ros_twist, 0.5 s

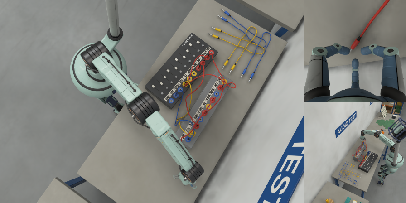R 663 -246 891, 13 -17 -98, 80 60 1, 30, tips 0 -23 132, 20 12 132, -20 12 132. Base. Camera 433 -218 2143, -11 17 -98, 84 54 0

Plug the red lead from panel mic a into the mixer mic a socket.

twist: {linear: {x: -0.005, y: 0.008, z: -0.071}, angular: {x: 0.00, y: 0.00, z: 0.01}}
gripper: {position: 0.031}
thumb: {thumb_x: 0.000, thumb_y: 0.000, thumb_z: 0.000}
index: {index_x: 0.000, index_y: 0.000, index_z: 0.000}
middle: {middle_x: 0.000, middle_y: 0.000, middle_z: 0.000}
cmd_vel: {linear: {x: 0.000, y: 0.000}, angular: {z: 0.000}}
